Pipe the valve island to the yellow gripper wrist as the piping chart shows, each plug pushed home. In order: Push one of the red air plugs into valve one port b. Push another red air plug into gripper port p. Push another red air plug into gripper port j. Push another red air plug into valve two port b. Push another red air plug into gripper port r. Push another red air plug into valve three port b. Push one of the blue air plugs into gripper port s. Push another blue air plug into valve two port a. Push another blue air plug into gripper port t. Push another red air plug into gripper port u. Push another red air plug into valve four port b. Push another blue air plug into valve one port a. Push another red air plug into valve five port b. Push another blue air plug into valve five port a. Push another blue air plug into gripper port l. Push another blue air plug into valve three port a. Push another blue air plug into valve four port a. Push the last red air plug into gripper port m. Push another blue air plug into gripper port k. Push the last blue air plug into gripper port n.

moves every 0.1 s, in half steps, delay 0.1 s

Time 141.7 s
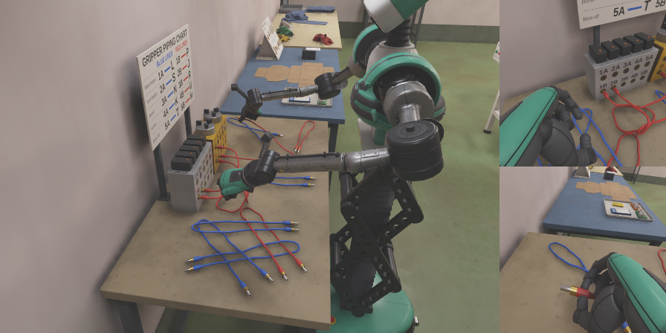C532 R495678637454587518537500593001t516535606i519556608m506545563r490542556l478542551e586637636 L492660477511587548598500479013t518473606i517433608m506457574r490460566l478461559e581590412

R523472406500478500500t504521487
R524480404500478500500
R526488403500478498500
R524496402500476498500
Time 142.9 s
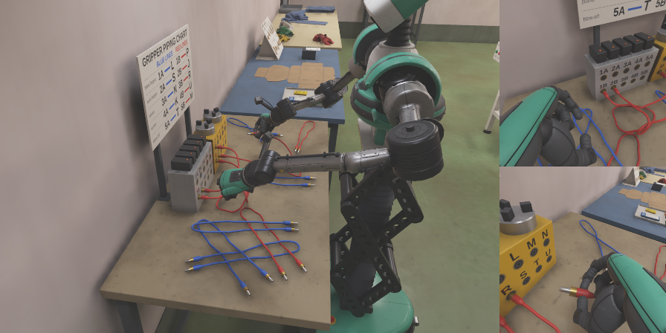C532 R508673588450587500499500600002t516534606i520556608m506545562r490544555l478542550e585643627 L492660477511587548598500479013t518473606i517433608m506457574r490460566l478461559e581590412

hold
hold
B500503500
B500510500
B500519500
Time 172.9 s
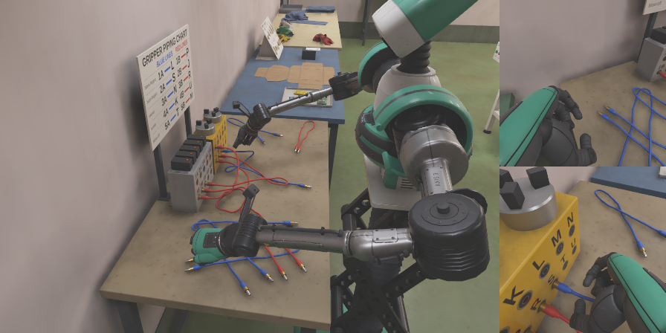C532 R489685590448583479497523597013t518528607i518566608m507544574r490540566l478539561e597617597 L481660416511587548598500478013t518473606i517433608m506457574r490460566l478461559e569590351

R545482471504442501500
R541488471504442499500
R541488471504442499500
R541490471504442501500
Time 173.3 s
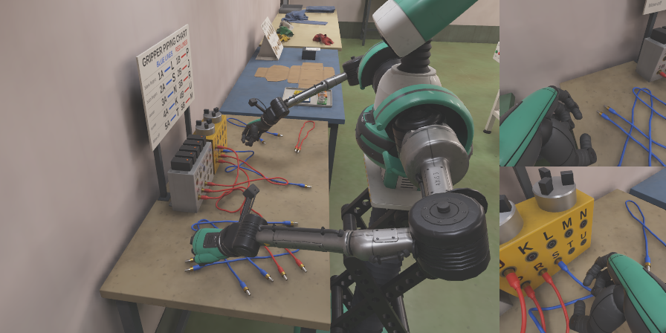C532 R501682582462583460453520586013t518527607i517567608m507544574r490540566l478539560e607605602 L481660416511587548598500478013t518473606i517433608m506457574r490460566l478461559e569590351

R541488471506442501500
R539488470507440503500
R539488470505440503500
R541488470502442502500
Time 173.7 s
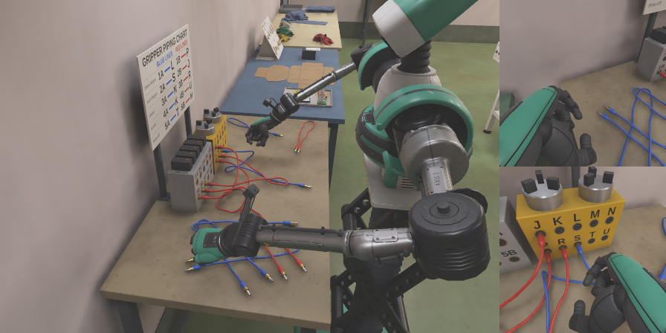C532 R509680577478585452424516563013t518527607i517567608m507544574r490540566l478539560e613596603 L481660416511587548598500478013t518473606i517433608m506457574r490460566l478461559e569590351

R539488470503442504500
R537490470503444504500
R537494470503444506500
R539498468503442506500
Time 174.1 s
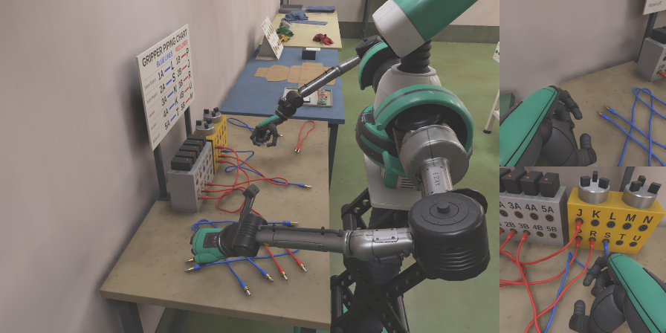C532 R518678570497586449405513528013t518527607i517567608m507544574r490540566l478539560e616592603 L481660416511587548598500478013t518473606i517433608m506457574r490460566l478461559e569590351

R539502468501442504500
R539506468499440504500
R538510466499440504500
R540512466499442504500
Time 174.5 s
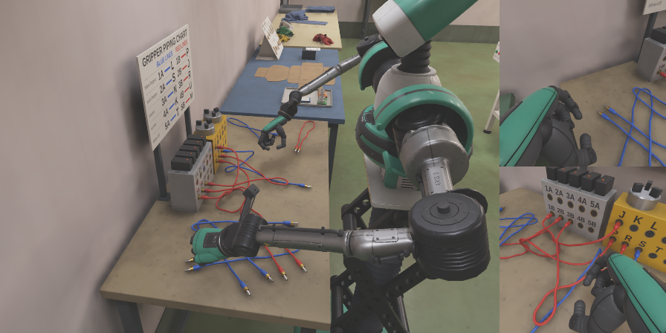C532 R528679564515587452401509486013t518527607i517567608m507544574r490540566l478539560e615593603 L481660416511587548598500478013t518473606i517433608m506457574r490460566l478461559e569590351

R540512468497442505500
R540510468497442505500
R540510466499442504500
R540512466498442502500
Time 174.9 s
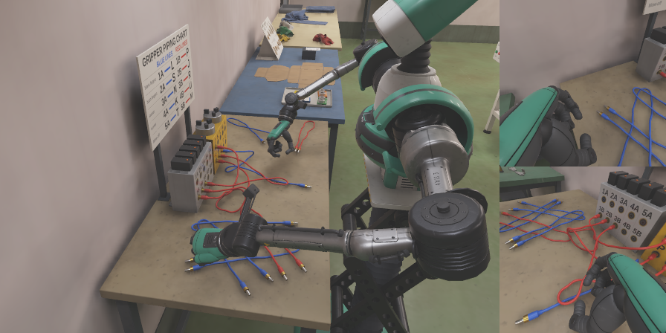C532 R538681556532587462419505442013t518527607i517567608m507544574r490540566l478539560e612598603 L481660416511587548598500478013t518473606i517433608m506457574r490460566l478461559e569590351

R540512466496442503500
R540510468496442503500
R537516470496446503500
R529526474498456500500e472530493
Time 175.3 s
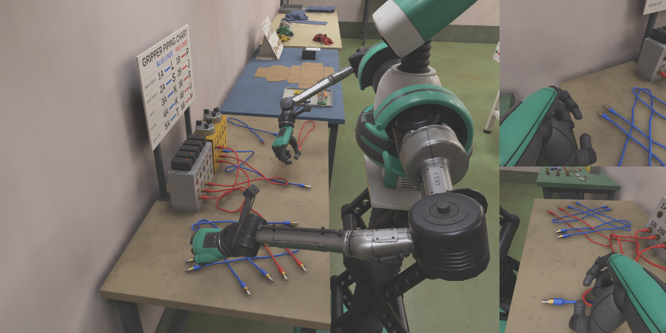C532 R546683551542587474446501416013t518527607i517567608m507544574r490540566l478539560e608605602 L481660416511587548598500478013t518473606i517433608m506457574r490460566l478461559e569590351

R523538481498468500500
R513548491498482500500
R506550497
R502540498
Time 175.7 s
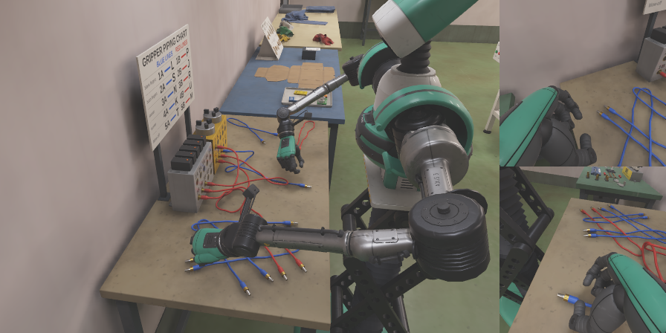C532 R550692548546587481463499407013t518527607i517567608m507544574r490540566l478539560e603611600 L481660416511587548598500478013t518473606i517433608m506457574r490460566l478461559e569590351

R500524500
R500510500
hold
hold
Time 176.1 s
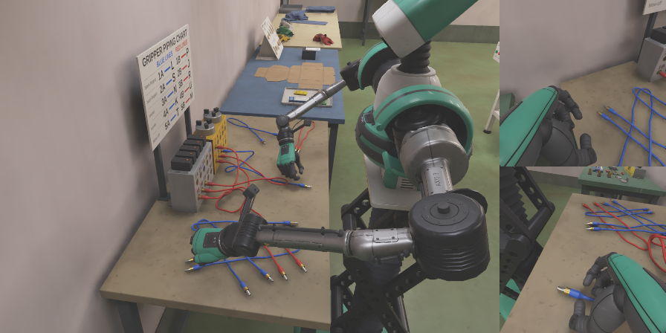C532 R551697547546587481463499407013t518527607i517567608m507544574r490540566l478539560e603613599 L481660416511587548598500478013t518473606i517433608m506457574r490460566l478461559e569590351

hold
R501508496502498500500
R504516491
R507524486500496500500
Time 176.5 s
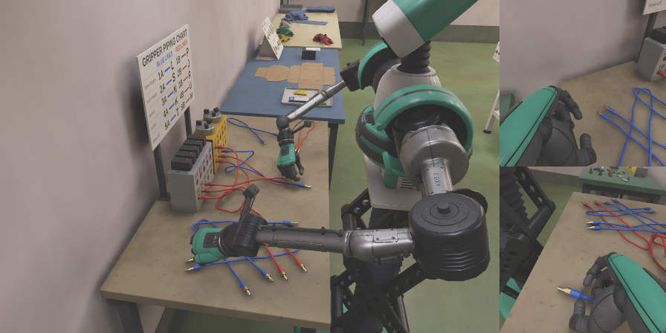C532 R551699546546587483464500407013t518527607i517567608m507544574r490540566l478539560e602614599 L481660416511587548598500478013t518473606i517433608m506457574r490460566l478461559e569590351

R509530484500496500500
R507532486502496500500
R506528491t500503500i500497500
R503520495t500505500i501495500
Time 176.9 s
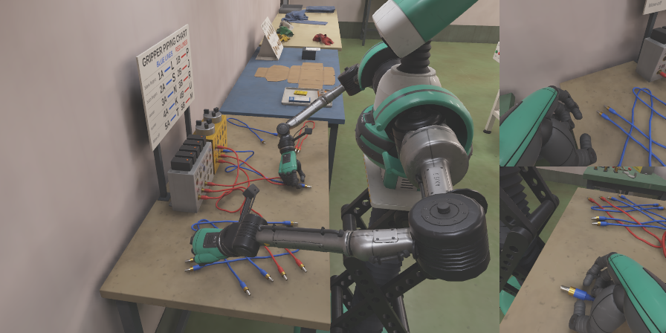C532 R553705544547587484467501406011t518528607i518565608m507544574r490540566l478539560e601618597 L481660416511587548598500478013t518473606i517433608m506457574r490460566l478461559e569590351

R502512498
R500506502i501495500
Rt500502500i500495500
Ri500495500
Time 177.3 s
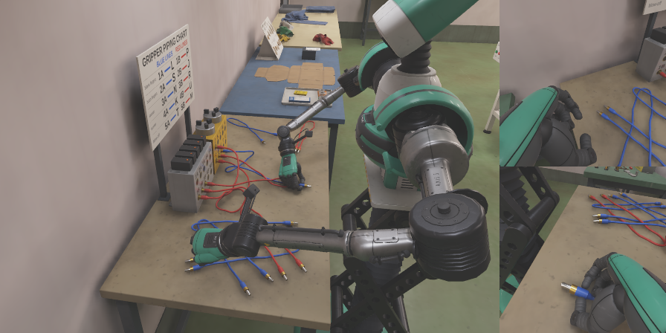C532 R552706544546587484467501406004t518532607i518559608m507544574r490540566l479539559e601619597 L481660416511587548598500478013t518473606i517433608m506457574r490460566l478461559e569590351

Ri500495500
Rt500503498i501495498
Rt501513493i503488492m500500497r500500498l500500498
Rt502521487i504481486r500500497
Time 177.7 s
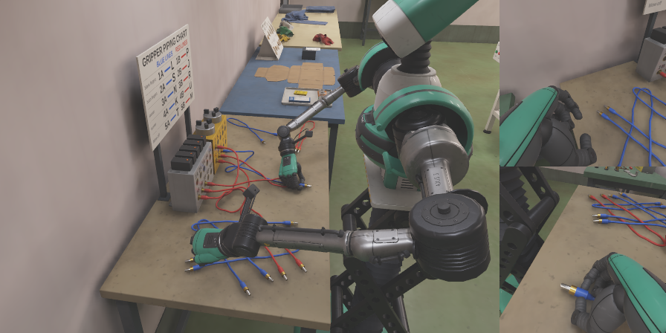C532 R552706544546587484467501406002t518533606i520557608m507544574r490540565l479539559e601619597 L481660416511587548598500478013t518473606i517433608m506457574r490460566l478461559e569590351

R502498502t503522487i503480486m500500497l501500497
R500492500500500498500i500481487m500500497r500500497
R497478494m500500497r500500497l501501498
R491464485t503518490i503484490m500500497r500500497l500500498
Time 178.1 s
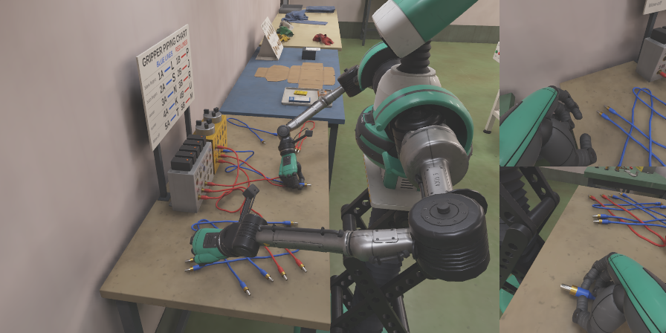C532 R552704543547587484467501406000t517535606i519556607m507544569r490540562l479540556e601618597 L481660416511587548598500478013t518473606i517433608m506457574r490460566l478461559e569590351

R482458469t502513493i502487493m500500497r500500497l500500498
R472462452t502510495i502490495m500500497l500500498
R463470438m500500497r500501497l500501498
R455478429i500489494m500500497l500501498e456522482
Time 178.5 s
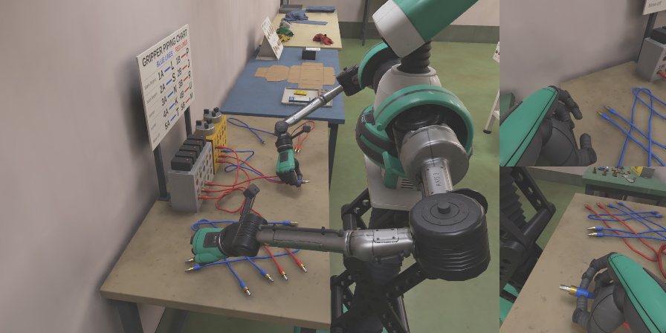C532 R546696532547587484467501406001t517534606i521557608m507544565r491540558l479540553e597619596 L481660416511587548598500478013t518473606i517433608m506457574r490460566l478461559e569590351

R453482426
R453480428m500501498r499501499l500501498
R456468441
R459454457
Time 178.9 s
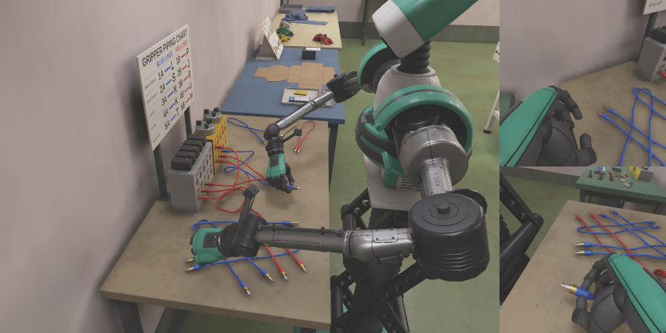C532 R537692519547587484467501406002t518534606i518557608m507545563r490541557l478541551e587624591 L481660416511587548598500478013t518473606i517433608m506457574r490460566l478461559e569590351

R461440477498504500500r500501499
R460430494498508500500
R452434503500520500500
R442446505500532500500
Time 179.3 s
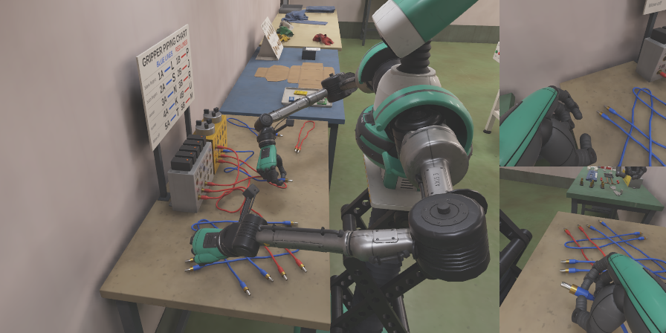C532 R526677517545587479457501410002t518534606i518557608m507545563r490542556l478542551e583621591 L481660416511587548598500478013t518473606i517433608m506457574r490460566l478461559e569590351

R434456507500544500500
R430462508502550498500e498480509
R434468507502552498500t501512494i503488493r500501500
R440472506500554500500t501514493i503486492
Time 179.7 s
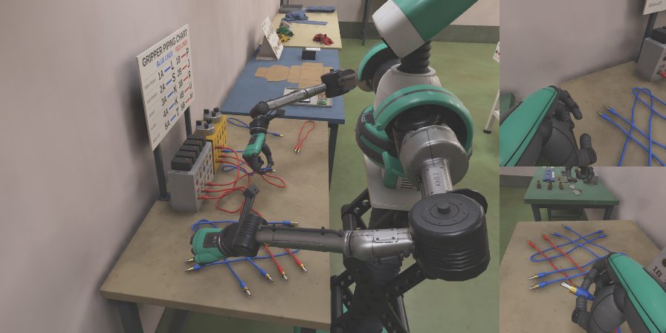C532 R513670517538586467431503428002t518534606i518557608m507545563r490542556l478542551e582618592 L481660416511587548598500478013t518473606i517433608m506457574r490460566l478461559e569590351

R452480505500554500500t502516491i504484490
R466488505502554500500t502518489i504482488
R478498502502554500500t502520488i504481487
R482500502500554500500t503522487i505479485
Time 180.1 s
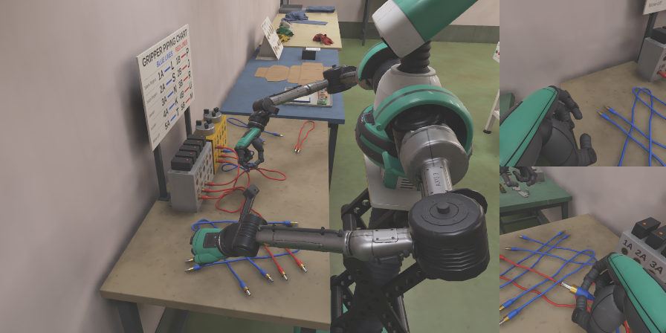C532 R504668518523587456408503460001t518535606i519556608m507545563r490543556l478542551e585615595 L481660416511587548598500478013t518473606i517433608m506457574r490460566l478461559e569590351

R484500503500554500500
R486500501500552500500
R486500501500552500500
R484500501500554500500
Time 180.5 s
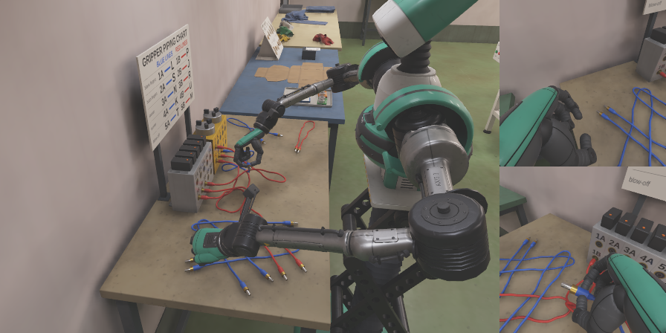C532 R500668518505587450400504497001t518535606i519556608m507545563r490543556l478542551e589616596 L481660416511587548598500478013t518473606i517433608m506457574r490460566l478461559e569590351

R482500502500554500500
R482500502500554500500
R484500499500554500500
R484500501500556500500
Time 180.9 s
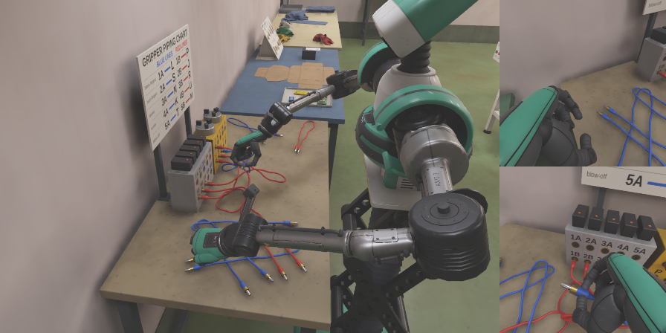C532 R495667518483586452409504540001t518535606i519556608m507545563r490543556l478542551e588622592 L481660416511587548598500478013t518473606i517433608m506457574r490460566l478461559e569590351

R484500501500556498500e471538467
R484502499502554498500e464536460
R484502499502554498500
R484502499500554498500
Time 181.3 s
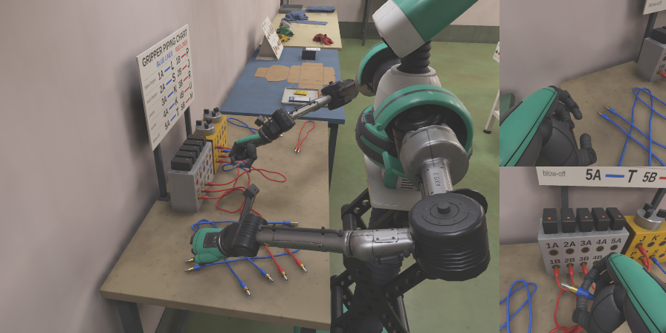C532 R491667518468586461428504569001t517535606i519556608m507545563r490543556l478542551e581630584 L481660416511587548598500478013t518473606i517433608m506457574r490460566l478461559e569590351

R484502499500554498500
R484502499502554498500
R485500497502554498500
R483500497502554498500e452520434
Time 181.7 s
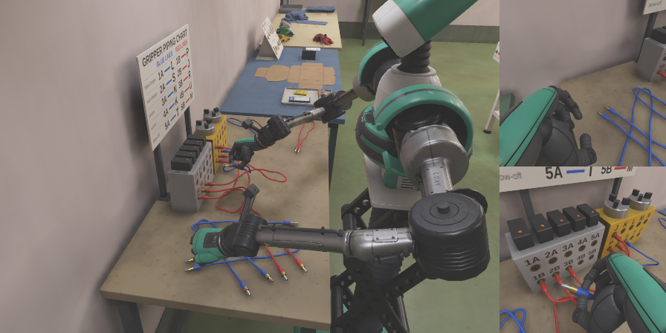C532 R487667519455586475460505591001t517535606i519556608m507545563r490543556l478542551e573638571 L481660416511587548598500478013t518473606i517433608m506457574r490460566l478461559e569590351

R481502498502554498500e452514434
R479504498500552498500e454510432
R471508500500550498500
R460514504500548500500t504520489i505481487
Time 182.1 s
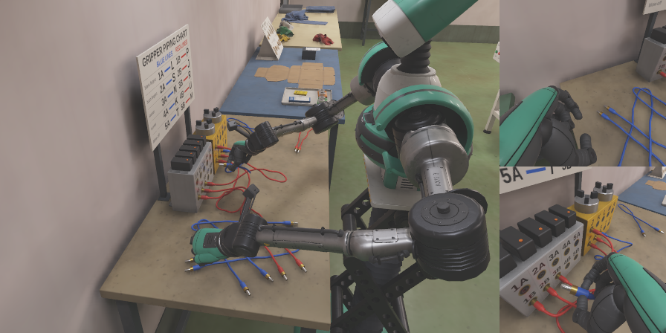C532 R482668519450586493497506600001t517535606i519556608m507545563r490543556l478542551e564640557 L481660416511587548598500478013t518473606i517433608m506457574r490460566l478461559e569590351

R452524505500540500500t504521488i505480486
R451532508500532498500t504522487i505479485
R457538508500520500500
R471538506500510500500
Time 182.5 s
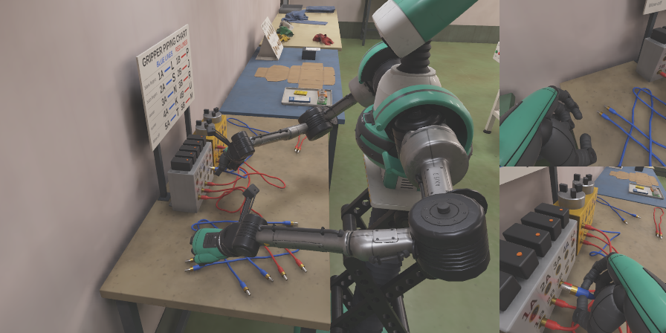C532 R471676521450587506522506597001t517535606i519556608m507545563r490543556l478542551e557639544 L481660416511587548598500478013t518473606i517433608m506457574r490460566l478461559e569590351

R486524503
hold
R500500502t504520489i504481487
Rt504516492i504484490m500500499r499501499l500501499
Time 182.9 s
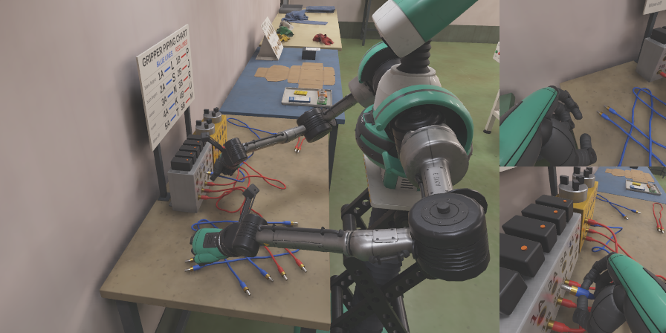C532 R470678522450587506522506597001t517535606i519556608m507545563r490543556l478542551e556638543 L481660416511587548598500478013t518473606i517433608m506457574r490460566l478461559e569590351

Rt503511495i502488494r499501498
Rt503510495i502489494r500501499
hold
R498506500i500489493l500499501
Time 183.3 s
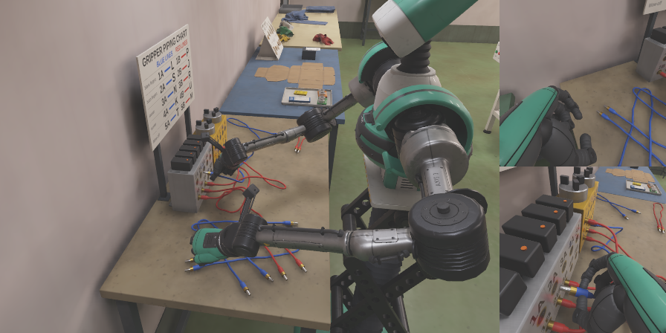C532 R470678522450587506522506597002t517534606i518557609m507545562r490544555l478543550e556638543 L481660416511587548598500478013t518473606i517433608m506457574r490460566l478461559e569590351

R496512501
R496510501
hold
R500500500
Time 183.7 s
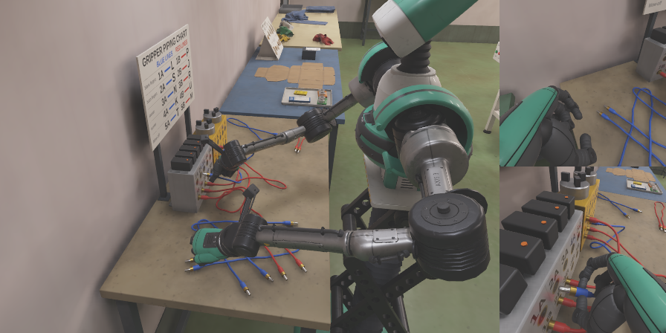C532 R469680522450587506522506597001t517534606i523556609m507545562r490544555l478542551e556639542 L481660416511587548598500478013t518473606i517433608m506457574r490460566l478461559e569590351

Rt503511495i498488492m500500501r500499500
hold
R502500500500504498500
R502500500499508494500t503511495i502489494
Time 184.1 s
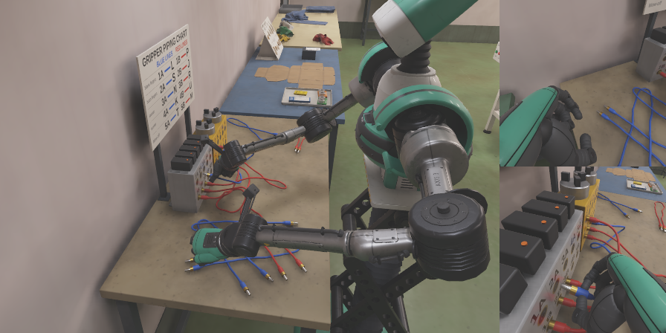C532 R469680522451587507524506597002t518534606i518556609m507545563r490543555l478542551e556639542 L481660416511587548598500478013t518473606i517433608m506457574r490460566l478461559e569590351

R500498498498512488500
R497498496495516485500
R499500496495520483500
R500500498495520483500
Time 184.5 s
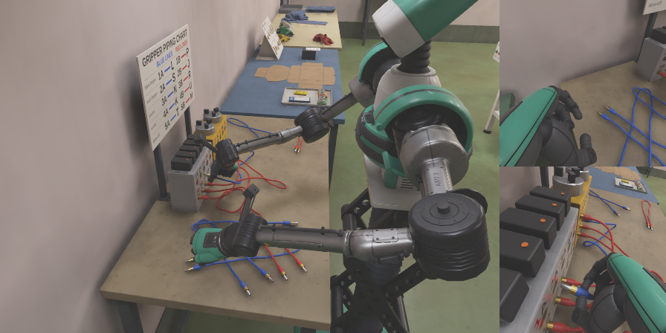C532 R469680522462592510536505593002t518534606i518557609m507545563r490543555l478542551e552635536 L481660416511587548598500478013t518473606i517433608m506457574r490460566l478461559e569590351

R502500498495514487500e478472480
R502498498496510491500
R502498500497506494500
hold
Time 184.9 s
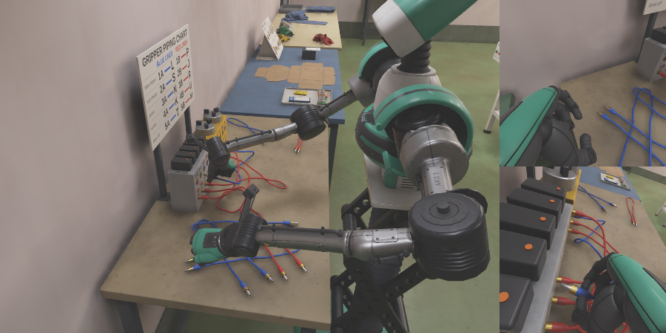C532 R470681521468594510543505590002t518534606i518557609m507545563r490543555l478542551e549631532 L481660416511587548598500478013t518473606i517433608m506457574r490460566l478461559e569590351

hold
R498498502500494500500
R496498503500488500500i503489493
R497500505500484500500
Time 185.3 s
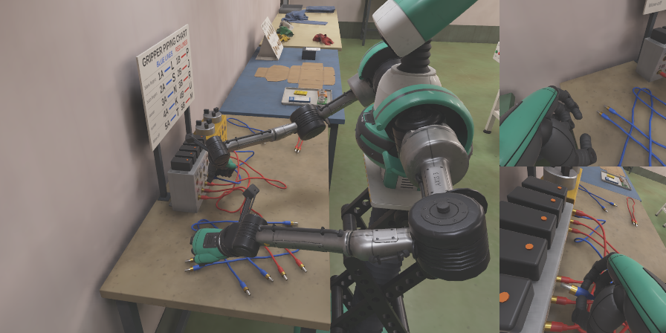C532 R469680522468594508537505593001t518534606i524556609m507545563r490543555l478542551e549631533 L481660416511587548598500478013t518473606i517433608m506457574r490460566l478461559e569590351

R497500505500480500500
R495500505500480500500t503511495i495488491
R493500504500482500500
R489500504501490504500
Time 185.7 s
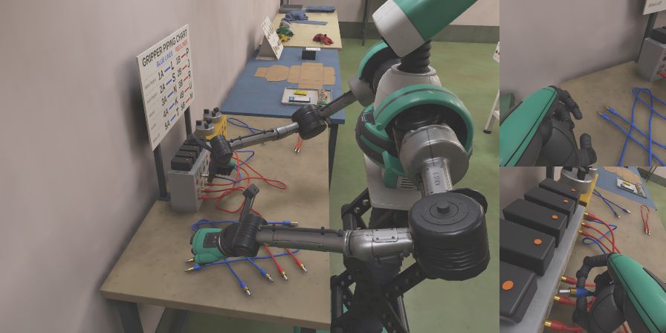C532 R468681522468595504526505597001t517534606i523556608m507545563r490543555l478542551e551633537 L481660416511587548598500478013t518473606i517433608m506457574r490460566l478461559e569590351

R486498503502498508500t505511495i498488493
R486496503503506514500
R484494503505510517500t506514493i500487492
R484494503505510517500t507516492i502486491
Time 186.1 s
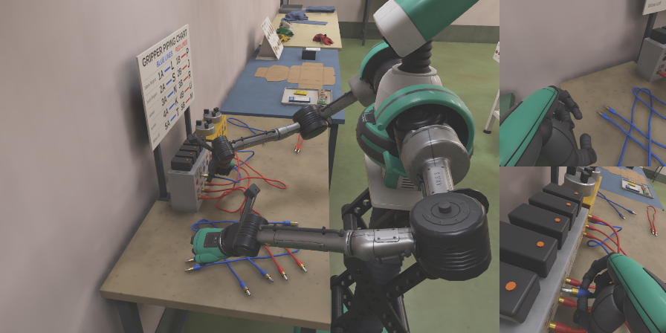C532 R467680523460591507527505596002t517534607i519556608m507545563r490543555l478542551e551634537 L481660416511587548598500478013t518473606i517433608m506457574r490460566l478461559e569590351

R486496503503508514500t506518489i503484489
Rt506520488i504482488
Rt505522486i504481487
Rt506523485i505480486
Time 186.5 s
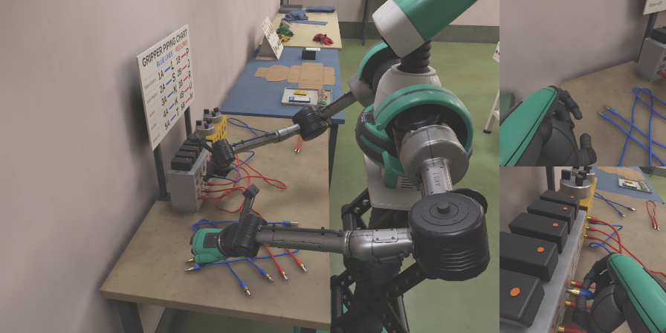C532 R465680523455589509530506595002t518534607i519556608m507545563r490543555l478542551e551634537 L481660416511587548598500478013t518473606i517433608m506457574r490460566l478461559e569590351

hold
R496496503
R494494503500502502500
R493492504500504502500
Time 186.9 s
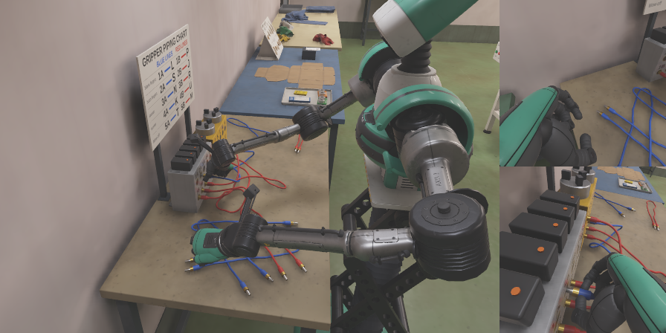C532 R465680523454589509530505595002t519534607i519556608m507545563r490543555l478542551e551634537 L481660416511587548598500478013t518473606i517433608m506457574r490460566l478461559e569590351

R487492505
R483492505500504502500e484482491
R477492507500506502500e479474488
R471492508500506502500e477470484
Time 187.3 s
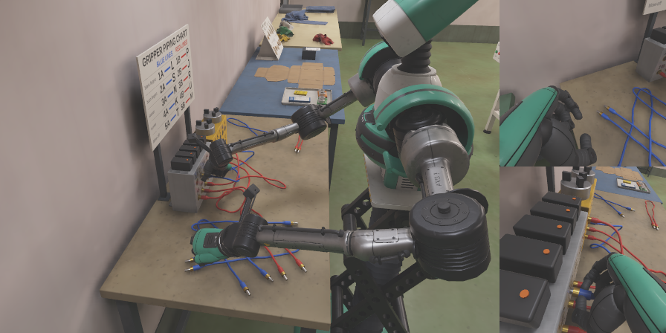C532 R462680523455589511533505594002t517534607i519556608m507545563r490543555l478542551e549631535 L481660416511587548598500478013t518473606i517433608m506457574r490460566l478461559e569590351

R473494507t503523485e482476489
Re489484498
R491494506
R502494502500498502500
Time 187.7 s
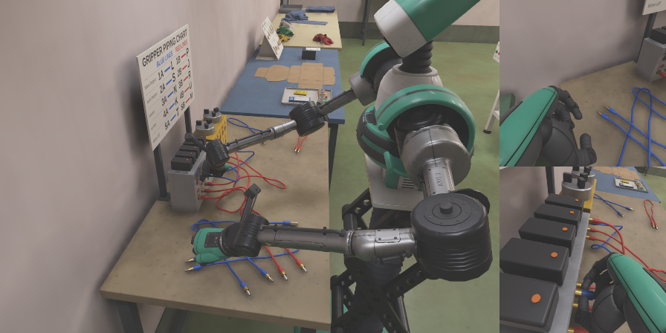C532 R461680523454588511533505594001t514535606i518556608m507545563r490543555l478542551e547629535 L481660416511587548598500478013t518473606i517433608m506457574r490460566l478461559e569590351

R508494500500496500500
R510494500500496500500
R510494500500498500500
hold
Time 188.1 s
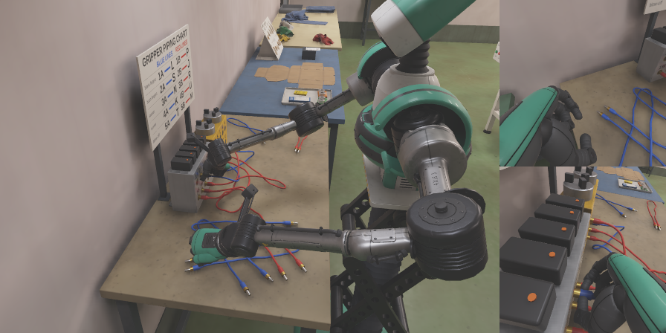C532 R462679523454588510530505595001t516534607i518556608m507545563r490543555l478542551e549631537 L480660416511587548598499478013t518473606i517433608m506457574r490460566l478461559e569590351

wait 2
Rt502512493i502489493
Rt499500500i500499500
R506496499t500499500i500501500
Rt500498500i500501500
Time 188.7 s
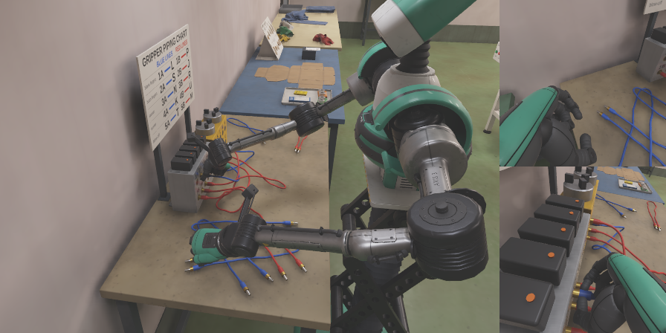C532 R462679523454588510530505595004t516532608i518558609m507545563r490543555l478542551e549630537 L481660416511587548598500478013t518473606i517433608m506457574r490460566l478461559e569590351

Rt500498499i500501499
Rt500497500i500502499
Rt501495500i499507499m500499504r500499504l501499503
Rt501498499m500499506
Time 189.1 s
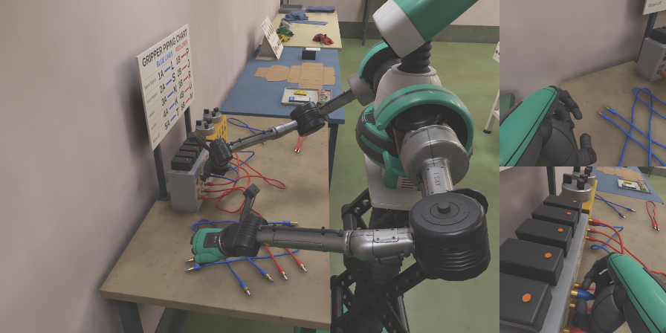C532 R463679523454588510531505595009t516529608i518561608m507545563r490543556l478541551e549631537 L481660416511587548598500478013t518473606i517433608m506457574r490460566l478461559e569590351

Rt501500499m500500506r500498507l501498506
Rt501502499i500501499m500500506r500499504l500499504
Rm500500505r500500504l500500503
R502498500i500499500m500499504r500500502l500500502
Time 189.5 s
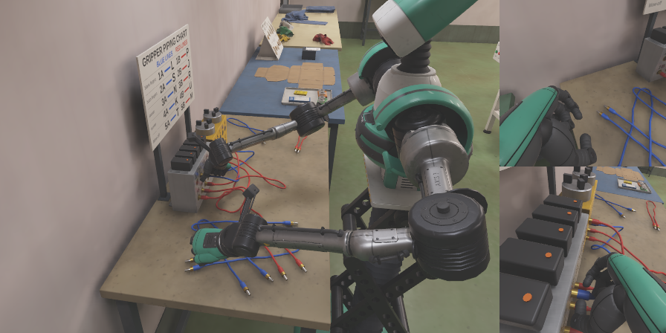C532 R463679523454588510531505595010t517530606i518565607m507544572r490541563l478540557e549631537 L481660416511587548598500478013t518473606i517433608m506457574r490460566l478461559e569590351

R504496501500496500500r500500502
R510490500500492502500r500500502
R522482498501486504500m499500501r500500502l501500501
R536470495502476508500r500499501
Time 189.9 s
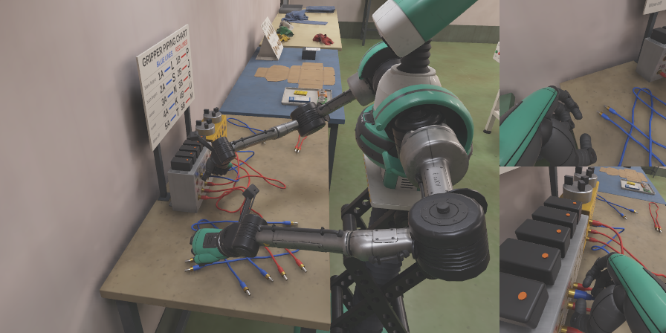C532 R466676522452587506523506597009t517530606i518564608m506543574r490541566l479539559e551633542 L481660416511587548598500478013t518473606i517433608m506457574r490460566l478461559e569590351

R549462499502466508500t500497500i500502500r500499501
R554458504502456508500l500500501e547510595
R552466516501450506500t500498500e553498606
R543480534503448504500e562488608
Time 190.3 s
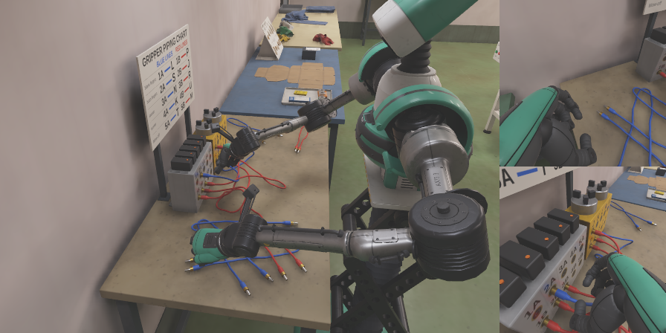C532 R476669523447585493495505600012t517527606i518566608m506543574r490540566l479539559e561635561 L481660416511587548598500478013t518473606i517433608m506457574r490460566l478461559e569590351

R536492548502446500500e570478607
R531496555502444498500e577466603
R528498558502444498500e581454598
R528498560502444498500
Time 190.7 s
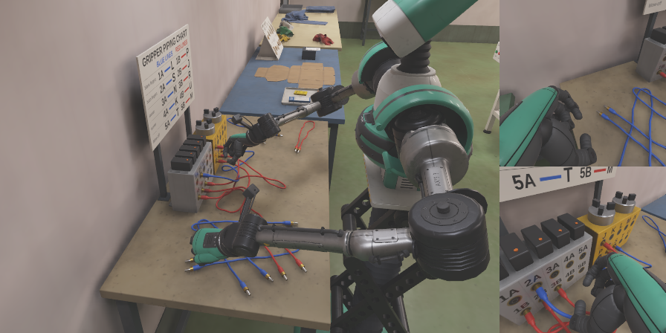C532 R484668535456586472451504587012t517527606i518566608m506543574r490540566l479539560e577629583 L481660416511587548598500478013t518473606i517433608m506457574r490460566l478461559e569590351

R528498560502444498500
R526498560502444500500
R526500560502444500500
R526500560502444500500
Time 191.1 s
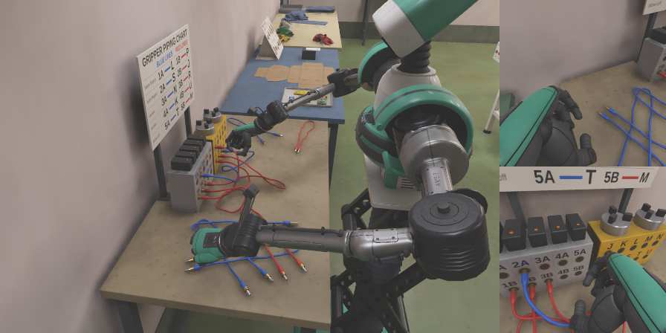C532 R491668546472587459420503560012t517527606i518566608m506543574r490540566l479539560e593615597 L481660416511587548598500478013t518473606i517433608m506457574r490460566l478461559e569590351

R526502560502444500500
R526506558500442502500
R523506557498446502500e527450515
R519504553498454502500e514464509
